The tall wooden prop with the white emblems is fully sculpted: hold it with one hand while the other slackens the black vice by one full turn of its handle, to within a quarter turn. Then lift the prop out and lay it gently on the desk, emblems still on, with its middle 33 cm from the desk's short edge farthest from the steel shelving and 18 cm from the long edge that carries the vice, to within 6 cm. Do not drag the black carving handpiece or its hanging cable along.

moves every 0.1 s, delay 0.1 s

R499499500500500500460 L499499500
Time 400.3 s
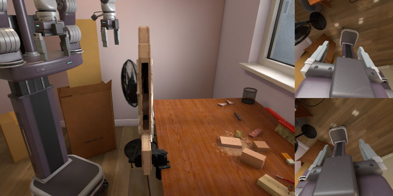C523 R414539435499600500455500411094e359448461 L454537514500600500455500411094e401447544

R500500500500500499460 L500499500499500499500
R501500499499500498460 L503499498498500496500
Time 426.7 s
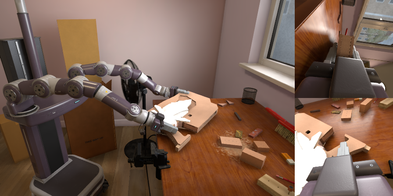C523 R535632445589546502502499400000e421575454 L574629551591506459502400491042e464588566

hold
hold
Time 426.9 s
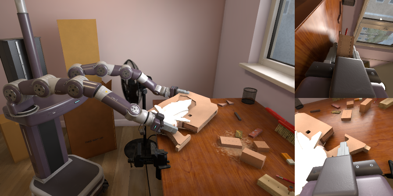C523 R535632445589546502502499400000e421574454 L574629551591506459502400491042e464588566

hold
hold
R497500501
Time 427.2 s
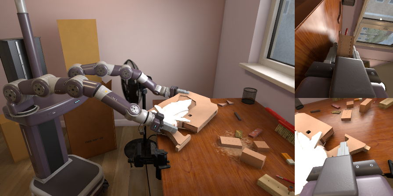C523 R535632445589546502502499400000e421574454 L574629551591506459502400491042e464588566

R496501501
R496502500
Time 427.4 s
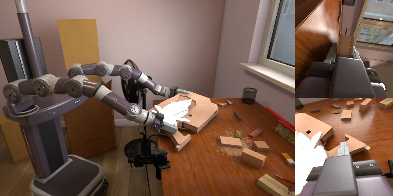C523 R535632445589546502502499400000e421574454 L574629551591506459502400491042e464588566

R497503499
R497504500
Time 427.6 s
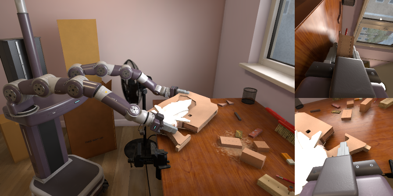C523 R535633445589546502502499400000e421575454 L574629551591506459502400491042e464588566

R496505500 L498496499
R496499500 L498496499500500500500
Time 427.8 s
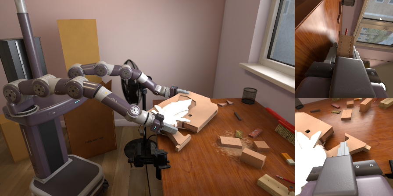C523 R535633445589545502502499400000e421576454 L574629551591505459502400491042e464588566

hold
L498496499
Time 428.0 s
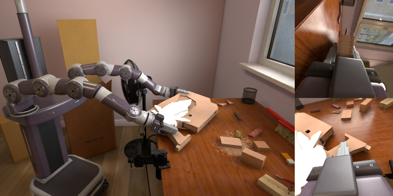C523 R535633445589545502502499400000e421576454 L574629551591505459502400491042e464588566

hold
hold
